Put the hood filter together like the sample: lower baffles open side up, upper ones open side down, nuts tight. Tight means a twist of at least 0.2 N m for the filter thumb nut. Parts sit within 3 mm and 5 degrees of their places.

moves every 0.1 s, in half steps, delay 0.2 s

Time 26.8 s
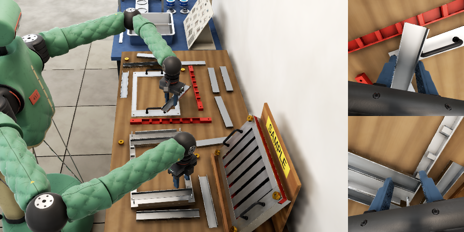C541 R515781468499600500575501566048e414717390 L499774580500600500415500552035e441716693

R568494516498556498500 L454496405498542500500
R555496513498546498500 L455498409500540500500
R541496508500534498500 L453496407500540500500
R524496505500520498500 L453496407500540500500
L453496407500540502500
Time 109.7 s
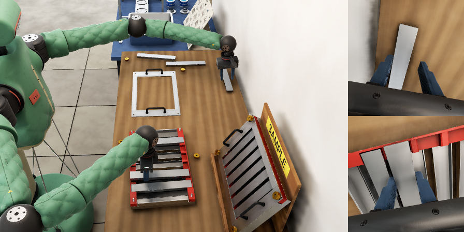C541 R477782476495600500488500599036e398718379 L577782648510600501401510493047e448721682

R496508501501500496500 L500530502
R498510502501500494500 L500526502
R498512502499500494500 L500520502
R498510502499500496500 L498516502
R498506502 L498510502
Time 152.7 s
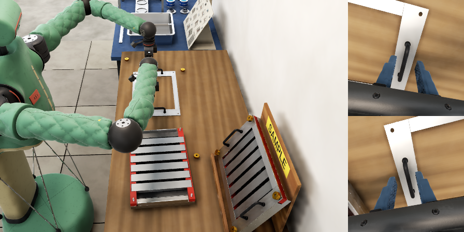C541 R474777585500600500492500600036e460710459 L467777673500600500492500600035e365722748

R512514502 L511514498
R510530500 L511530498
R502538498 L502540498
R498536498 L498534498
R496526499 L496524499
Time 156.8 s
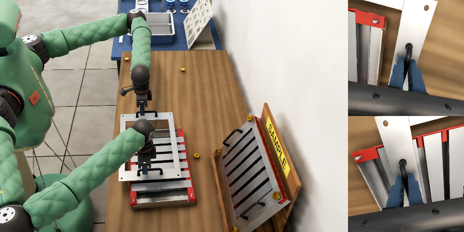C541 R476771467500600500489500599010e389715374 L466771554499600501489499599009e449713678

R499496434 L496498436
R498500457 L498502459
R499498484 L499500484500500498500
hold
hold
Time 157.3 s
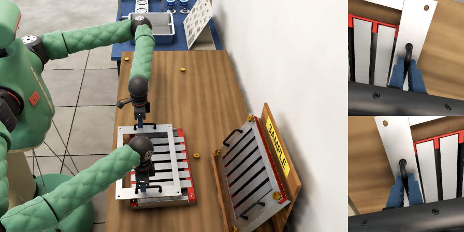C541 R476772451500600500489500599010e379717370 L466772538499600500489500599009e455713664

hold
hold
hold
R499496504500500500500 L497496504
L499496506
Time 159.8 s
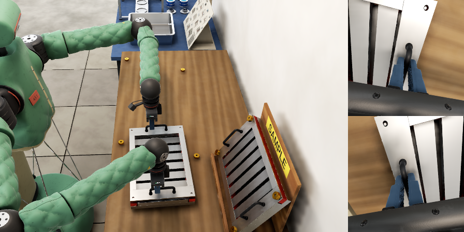C541 R489775453500600500489500599010e389717374 L479775540500600500489500599009e456715664

R498504502 L497506504
R498504502 L497506504
R498502502
R498500502 L497498504500500500500
hold
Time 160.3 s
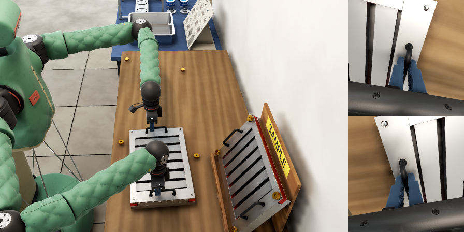C541 R489778453501600500489500599010e390718374 L479778540500600500488500599009e456717664

hold
R498494502 L498496502500500500500
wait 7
R498496502500500500521 L498496502500500500521
hold
hold
hold
R498496502 L498496502
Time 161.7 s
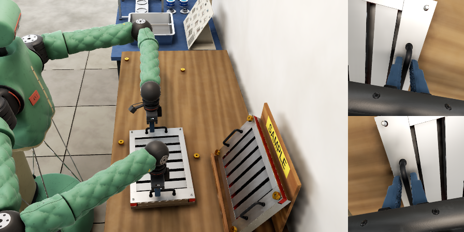C541 R489778453500600500488500599029e389718374 L479778540500600500488500599026e456717664

R498480502 L498482502
R498460502500500500510 L497460504500500500510
R495432505500496500500 L499430506500498500500
R491414513500490500500 L501414515500494500500
R480430537500470500500 L509434547500480500500
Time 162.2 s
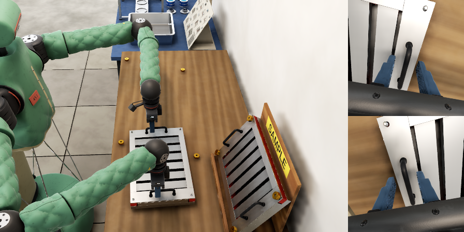C541 R489775453500600500489500599041e389717374 L479774540500600500488500599040e456715664

R466468560500448500500e524490513 L518470583500464500500
R459492573498436500500e527490516 L526494605500454502500
R458496575500434502500 L527496609500452502500e462502578
R457498575500434502500 L525498609500452500500e458500577
R457496573500434500500 L522496604500454498500
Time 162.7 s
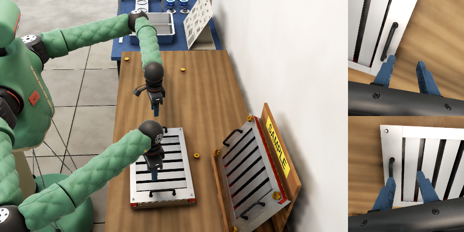C541 R483762463501600500457500590041e392713376 L483762554500600500466500594040e450710677

R455498573500434500500 L522498604500452500500
R457496573502434500500 L526496605500452500500
R457498575502434500500 L526500607500452500500
R457498573500436500500e544494527 L526500607500454500500e457504555
R457498573500436500500e545490529 L526498607502454500500
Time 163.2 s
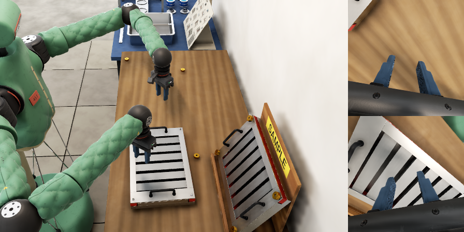C541 R472762483500600500412500548041e399712380 L490762582500600500429500570040e437710698

R457498575500434500500 L526496607502452500500
R455502573500434500500 L522498604500452500500
R457504573500434500500 L526498607500452498500
R457508573500434500500 L525498609500454498500
R457514575500434502500e558502546 L524500607500454500500e460504537
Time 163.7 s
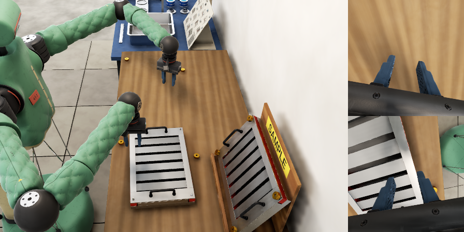C541 R461763502500600500401500490041e409711387 L497762610499600500406500533040e423711714

R457522575500434502500e561508551 L524502607500452500500
R457528571502436500500e557514552 L524502603502454500500
R459546565502440500500e555526552 L526504605502452500500
R464560556500448500500e550534545 L526506605500452500500
R477560536500466500500e535534531 L524512603500454498500
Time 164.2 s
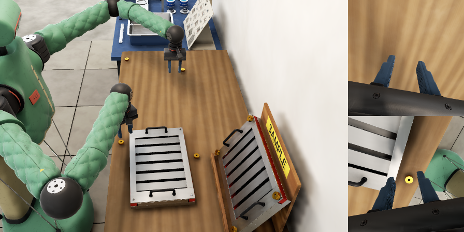C541 R450768521500600500424500435041e424712398 L504763639500600500400500491040e411712725

R487548516502484500500 L524516603502454498500
R493526503 L523520600502454500500
L522526596500454500500
R498498498500500498500 L519540587500460498500e495516505
L518550573502466498500e502518500
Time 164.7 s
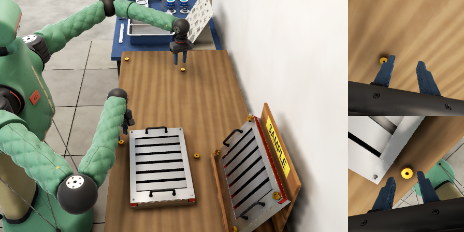C541 R445781530499600500444499417041e431718405 L511768667500600500414499450040e402715731

L511548547502478500500e509520496
L505544525500488500500e511520494
L501522506500496498500e514510493
L498506500
hold
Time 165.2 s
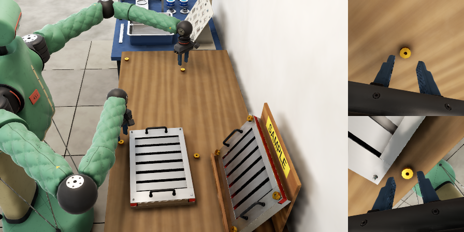C541 R445782530500600500444500417041e431718405 L515780683499600499430499429040e399719734

hold
hold
hold
hold
R498498498 L499494496
hold
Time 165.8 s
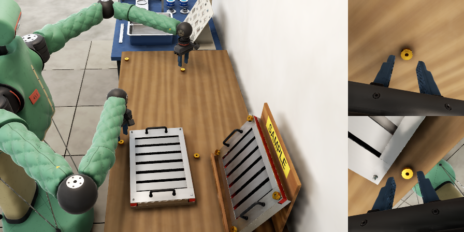C541 R445781530500600500444500417041e431718405 L515782684500600500430500429040e398719734

L497496495
hold
hold
R492508498 L498508498
R486520499 L501522496
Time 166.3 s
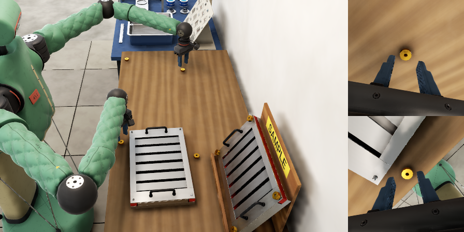C541 R445781530500600500444500417041e431718405 L515782683500600500430500429040e399719734

R488534500 L500536498
R496542499 L498540498
R498540500 L496534497
R496528499500500500474 L496524497500500500474
R496512497
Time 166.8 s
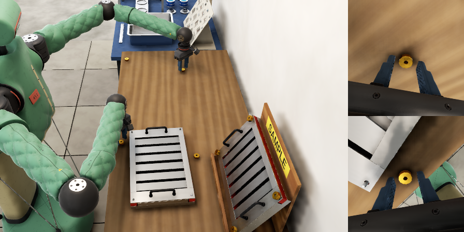C541 R444791530500600500444500417041e431723405 L516791683500600500430500429040e399723733

R498502498 L498500498
L498496498
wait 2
R498496498 L498492498
R499480496500498500500 L497478493500498500500
R500462490500496500500 L497458483500494500500
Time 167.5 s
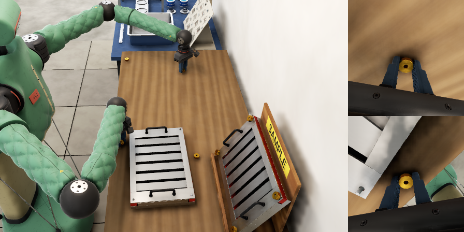C541 R444793530500600500444500417024e431724406 L515793683500600500430500428024e399723733

R504446468500492500500 L497446455500482500500
R510440441500486500500 L496444426500468500500e535482476
R516448418502480500500 L494452405502460500500e549482467
R521460406500474500500e424486432 L495462393502456500500e552484465
R522474400500474500500e419492433 L494474389500454500500
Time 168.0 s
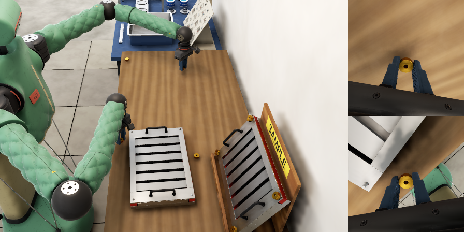C541 R445783524500600500450500414024e425720399 L515784674500600499440499420024e402720732

R522482400500474500500e421498444 L495480393500454500500
R522488398498472500500 L495486391500452500500
R522492398498472500500 L495488391500452500500
R523496396500472500500 L494490389498452500500
R520496398500474500500 L493492391498454500500
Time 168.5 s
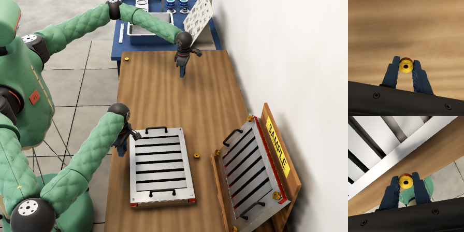C541 R451776499500600500472500404024e403718382 L514777646500600500478500402024e413716723

R520496398498472498500e428506463 L494494389500452500500e561496441
R522496398498472498500e434502471 L493494391500452500500e564492433
R522498400500472500500 L495494391500452500500
R521498402500474500500 L495498393500452500500
R520496410498476500500 L495498393500454500500
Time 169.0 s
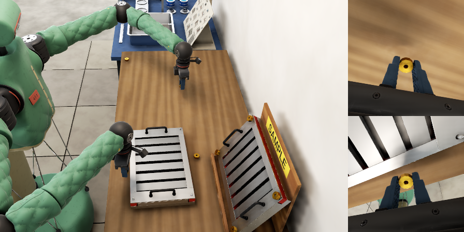C541 R457776471500600500497500400024e380720370 L513776617500600500521500402024e427715710

R516498420498478500500 L493498393498454500500
R512502441498482500500 L493498391498452500500e554498423
R507504463500488498500 L494498395498452500500
R503500484 L495496393500452500500
L492498394500452500500
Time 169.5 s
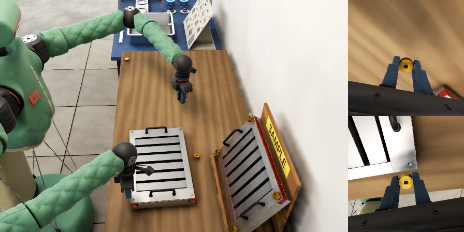C541 R462777448499600500518500402024e367722366 L512776588500600500561500421024e441714693

R500496502498500500500 L493496393500454498500
L494496395498454498500
L494496399498456500500e539498408
L493498411500460500500
L497500434500470500500
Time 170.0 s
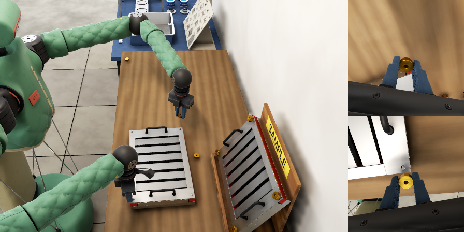C541 R463778446500600500521500402024e365722365 L511776559500600500589500454024e453713671

L496504456498480500500
L497504483498490500500
hold
hold
hold
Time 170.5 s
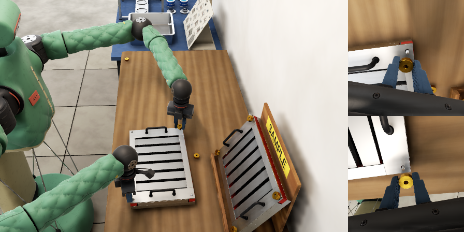C541 R463778446500600500521500402024e366722365 L511777543500600500597500477024e458712658

hold
hold
R497496504 L497496504
R497496505 L497496505
hold
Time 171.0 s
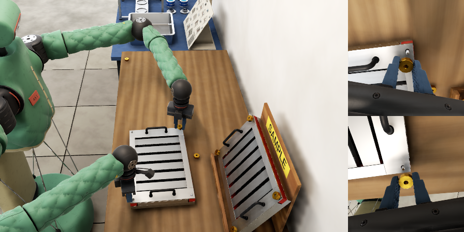C541 R463778446500600500521500402024e366722365 L511777543500600500597500477024e458712658

hold
hold
R507496504 L500498510
R517498505 L502500519
R517502507 L502504519
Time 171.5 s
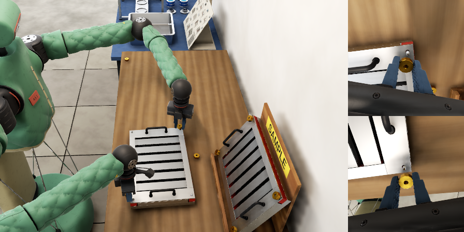C541 R463778446500600500521500402024e366722365 L510777543500600500597500476024e458712658

R511506506 L502508513
R504508503 L499508506
R500508500 L497508504
R498510500e509496504 L498510502
R498510502 L498510502
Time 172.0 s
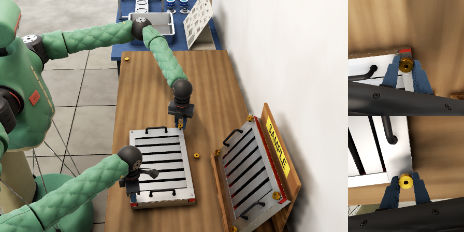C541 R467780447500600500521500402024e369722366 L511780546500600500597500477024e457713661

R497506504 L498506502
hold
hold
R498500502500546500500 L498498502500546500500
R498500502500592500500 L498498502500592500500
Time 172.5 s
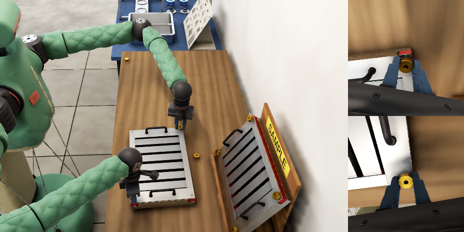C541 R467782447500600500520500402024e369722366 L511782546500600500597500477023e457714661

R498500502500612500500 L498498502500612500500
R498500502500614500500 L497498504500612500500
R497500504500616500500e509498504 L497498504500612500500
R497500504500612500500 L495498503500610500500
R497500504500612500500 L495498503500610500500
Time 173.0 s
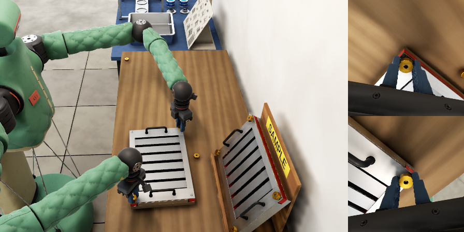C541 R467782447500600500441500419023e369723366 L511782546500600500547500412023e457716661

R497500504500616500500 L495498503500614500500e504510489
R498500502500612500500 L495498503500612500500
R498500502500612500500e509500504 L497498504500612500500
R497500504500612500500 L497496505500612500500
R497500504500612500500 L497496505500610500500
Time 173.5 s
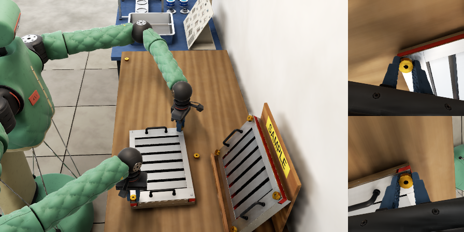C541 R467782447500600500400500509023e369723366 L511782546500600500449500414023e457717661

R497500504500612500500e507500504 L497496505500610500500
R498500502500614500500 L497496505500612500500
R498498502500614500500 L497496505500612500500
R498498502500614500500 L499496506500612500500e505504487
R498498502500616500500e507498504 L499496506500614500500
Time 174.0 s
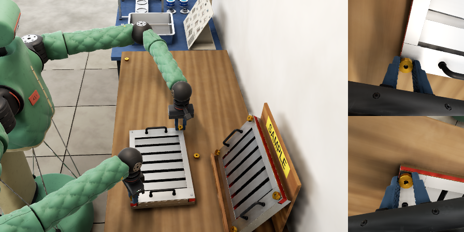C541 R467782447500600500465500594023e369722366 L511782546500600500400500508023e457719661

R498498502500612500500 L499496506500610500500
R498498502500610500500 L499496506502610500500
R498498502500614500500 L499496506502614500500
R498498502500614500500e509500504 L499496506500614500500
R498498502500612500500 L501496506500610500500
